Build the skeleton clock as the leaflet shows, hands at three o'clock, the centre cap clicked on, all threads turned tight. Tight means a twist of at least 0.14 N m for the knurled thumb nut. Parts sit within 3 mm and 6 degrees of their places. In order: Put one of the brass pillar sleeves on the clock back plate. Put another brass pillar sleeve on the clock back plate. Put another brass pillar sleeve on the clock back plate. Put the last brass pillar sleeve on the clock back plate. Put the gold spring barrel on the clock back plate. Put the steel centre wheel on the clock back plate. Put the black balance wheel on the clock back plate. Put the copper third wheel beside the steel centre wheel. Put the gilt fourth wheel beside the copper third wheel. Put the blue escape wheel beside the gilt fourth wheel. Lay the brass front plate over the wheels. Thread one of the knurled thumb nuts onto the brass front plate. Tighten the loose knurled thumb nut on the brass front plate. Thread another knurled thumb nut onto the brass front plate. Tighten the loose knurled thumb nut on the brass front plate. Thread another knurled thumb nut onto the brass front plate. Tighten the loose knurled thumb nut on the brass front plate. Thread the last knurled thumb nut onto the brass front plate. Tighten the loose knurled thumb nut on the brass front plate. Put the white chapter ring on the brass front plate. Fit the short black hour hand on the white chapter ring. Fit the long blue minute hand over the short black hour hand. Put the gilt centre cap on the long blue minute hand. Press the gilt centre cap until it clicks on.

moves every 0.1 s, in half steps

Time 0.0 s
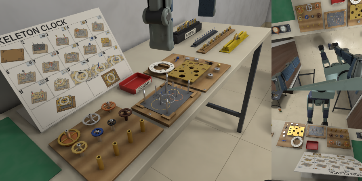C532 R510520318500600501556500583138e595430305

hold
B505500495
B519500484
B534499472
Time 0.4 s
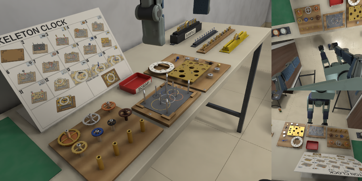C532 R508519321499600501558500581138e592430307

B542499465
B539499467
B527500477
hold
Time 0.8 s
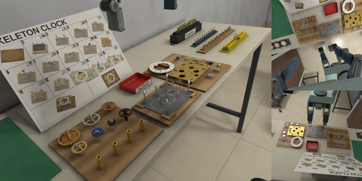C532 R497520341500600500565500576138e580430318

hold
hold
hold
hold
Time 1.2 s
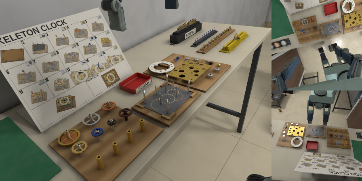C532 R497520341500600501565500576138e580430318

hold
R497526506500500500460
R495554511500500500460
R490582517500500500460
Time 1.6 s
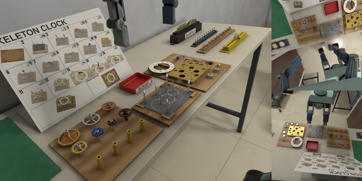C532 R496528342500600501565500576120e578430319

R485598520500502500460
R483606522500502500460
R483608522500500500460
R485610520502500502460
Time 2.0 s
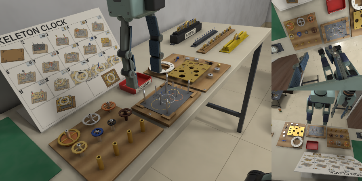C532 R493548346501600500566499575070e565433324

R485608520502502502460
R485606520502502502472
R485604520
R490584515
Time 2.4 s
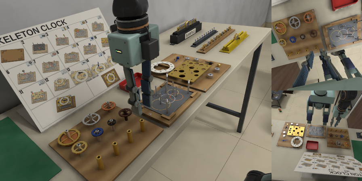C532 R490572351500600501566499575028e548440330

R495558509
R497530506
R500508502500500500500
hold
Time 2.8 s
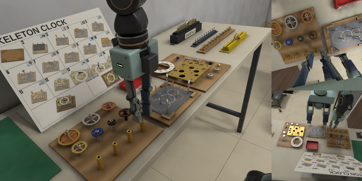C532 R489580352500600501566499575028e543443333

hold
R496512498
R494526497
R496530498
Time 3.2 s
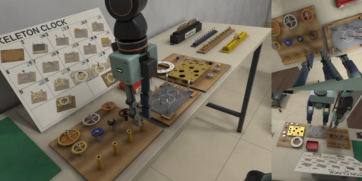C532 R488584351500600501566499575028e541445333

R498526498
R500516500500498502500
hold
hold
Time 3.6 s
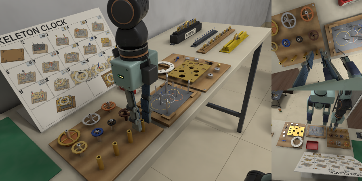C532 R488587351499600501566500575028e539446334

R500498500500502500480
hold
R500500500500500500500
hold
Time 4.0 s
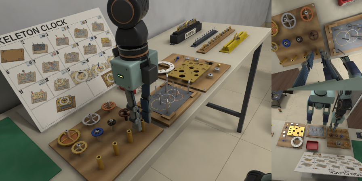C532 R488587351499600501566500575026e539446334

hold
hold
hold
hold
R500496500500500500497
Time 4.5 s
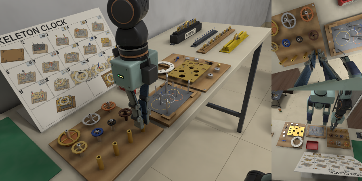C532 R488587351499600501566500575010e539446334

R500476500500500500497
R501456504500500500497
R512448530500500500497
R527454558500500500497
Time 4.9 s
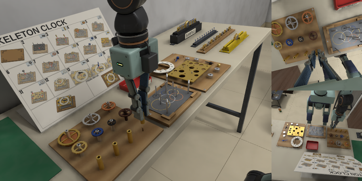C532 R489579354499600501566500575010e544443333

R535464579500500500497
R540472585500500500497
R541476590
R541478592500500500497
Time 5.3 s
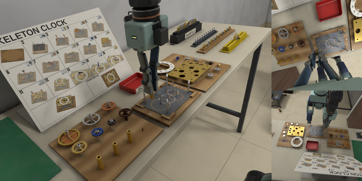C532 R498572373499600501566500575010e552440339

R541482592500500500497
R541486592500500498497
R541492592
R538498587
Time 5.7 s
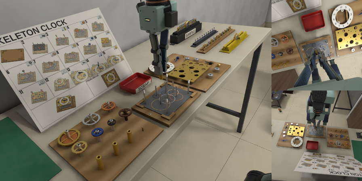C532 R506569390499600500566500575010e555442346

R530508566
R519514541
R510512519502500500500
R501504506502500500497
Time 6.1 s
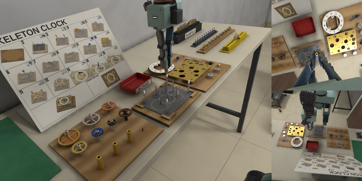C532 R512571403500600500566500575010e555444352

R500500500502500500497
R498498500500500500497
R500500500500500500500
R500500500500500500497
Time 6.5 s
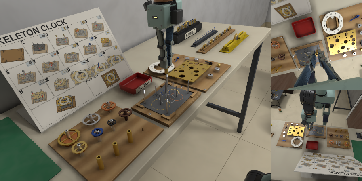C532 R512571403500600501566500575010e555444352

hold
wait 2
R500502500
R502506502
R502508502
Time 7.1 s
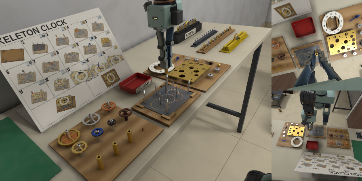C532 R512571403500600501566500575010e555444352

R500512500
R500524498
R500534500
R500542500
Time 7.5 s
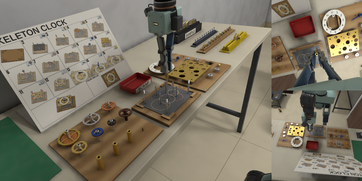C532 R512576403500600500566500575010e553446354

R500544500
R500538500
R500528500
R500514500
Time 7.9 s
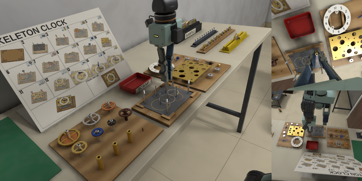C532 R512584403500600500566500575010e550449358

R500504500502500500497
hold
R500500500500500500500
R500500500498500500497
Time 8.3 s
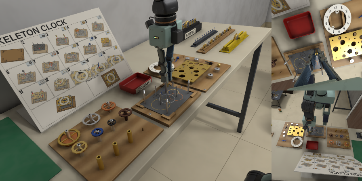C532 R512585403499600501566499575010e550449358

R500500500500500500497
R500500500500500500500
hold
hold
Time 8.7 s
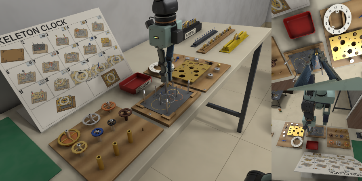C532 R512585403499600501566500575010e550450358

R500500500500500500510
hold
hold
hold
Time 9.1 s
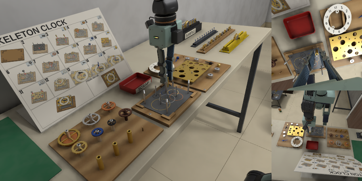C532 R512585403499600501566500575021e550450358

R500490500
R500474500
R493454489500500500506
R483438472
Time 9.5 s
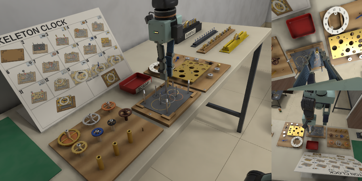C532 R511579403499600501566500575021e552447355

R472440446
R461458423
R453478408
R449490403
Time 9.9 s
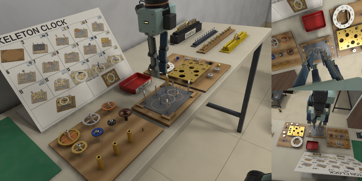C532 R505570390499600501566500575027e554441344

R449500403
R447508403
R449516403
R451518405
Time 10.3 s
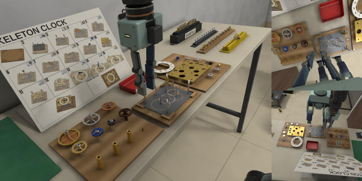C532 R492571365499600501566499575027e549441336

R451522407
R451528407
R459532422
R472534446
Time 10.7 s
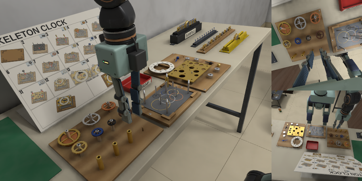C532 R482577346500600501566499575027e541444330

R484526470
R493512489
hold
hold
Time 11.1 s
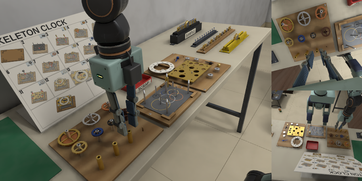C532 R480580342499600501566500575027e538446329

hold
R500512500
R500524500
R502530500
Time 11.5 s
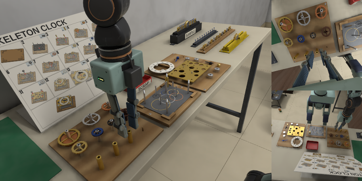C532 R480583342499600500566500575027e537447329

R502526500
R500516500
hold
R500500500
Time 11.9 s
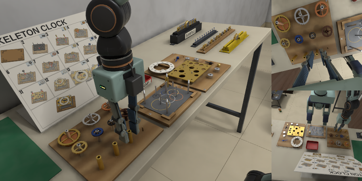C532 R480587342499600500566500575027e534448330

R500498500500500500481
hold
R500500500
hold
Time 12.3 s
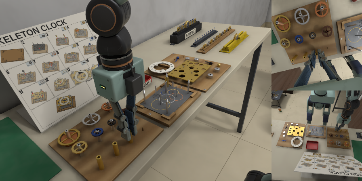C532 R480587342499600500566500575011e535448330

hold
hold
R500496500500500500497
R500478500500500500497
R501456504500500500497
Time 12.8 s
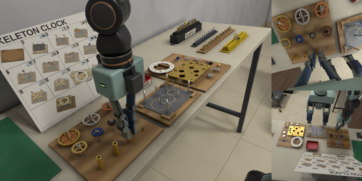C532 R480585342499600500566500575010e536447330

R509448525500500500497
R514450552498500500497
R520458571498500500497
R524464582500500498497
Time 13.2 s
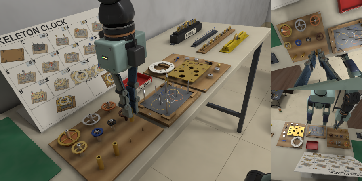C532 R483574352499600500566501575010e544443332

R526472584
R526478588
R526486586502500500497
R525494580502500500497
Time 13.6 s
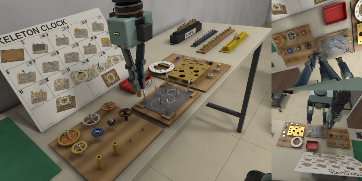C532 R489569371500600500566500575010e548442338

R517506559
R510514535500500500497
R504512515
R501504504500500500497
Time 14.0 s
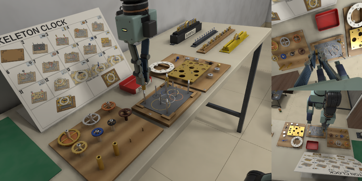C532 R491571380500600500566500575010e547444343

R500500500502500500497
R498500500502500500497
hold
R500500500
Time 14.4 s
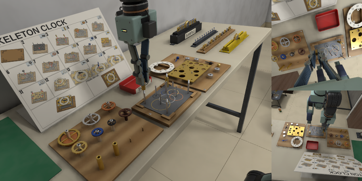C532 R491571380500600501566500575010e547444343

R500502500498500502497
R500504500498500502497
R500508500498500500497
R500512500
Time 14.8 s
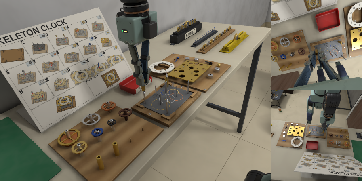C532 R491572380499600500566501575010e547444343

R500522500
R500534500
R500542500
R500542500
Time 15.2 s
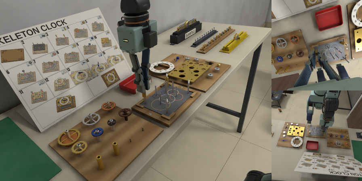C532 R491579380499600499566501575010e544447346

R500536500
R500528500
R500514500500500502497
R500504500500500500497
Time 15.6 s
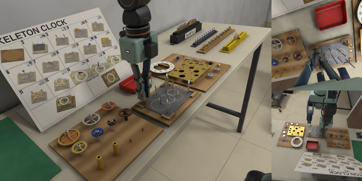C532 R491585380499600499566501575010e541450348

hold
hold
hold
hold
R500500500500500500510
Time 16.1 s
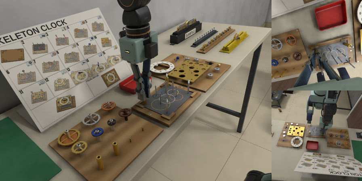C532 R491585380499600499566501575010e541450348

hold
hold
hold
R500490500
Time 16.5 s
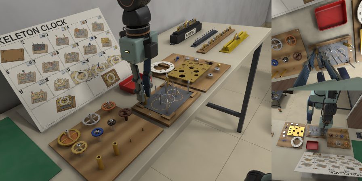C532 R491585380499600499566501575021e541450348

R500474500502500500500
R495454491502500498506
R491438477
R480438453
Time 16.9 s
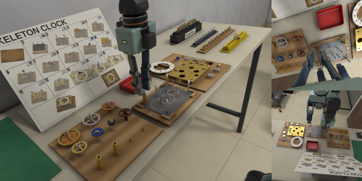C532 R490577379500600500566500575024e544446343

R471456428500500500500
R464480413
R461496407
R461508407
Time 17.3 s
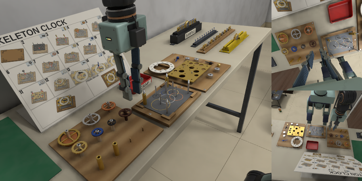C532 R484569362500600501566500575027e545443334

R461516407
R463526409
R463534411
R471536428
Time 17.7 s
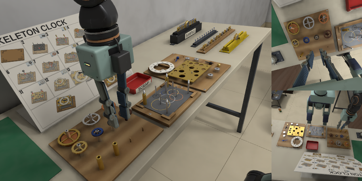C532 R475575340500600501566499575027e538445327

R480536451
R491526477
R495510491498500502500
R500502498
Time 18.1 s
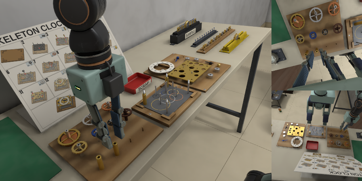C532 R472580332500600500566500575027e534448325

hold
hold
R500512500
R500524500
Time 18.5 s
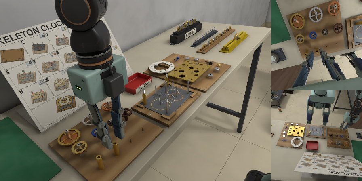C532 R472581332499600500566501575027e533449325

R500530500
R500526500
R502516500
hold
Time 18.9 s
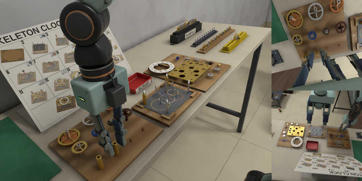C532 R472587332500600500566500575027e530451326

hold
R500500500500500500481
hold
hold
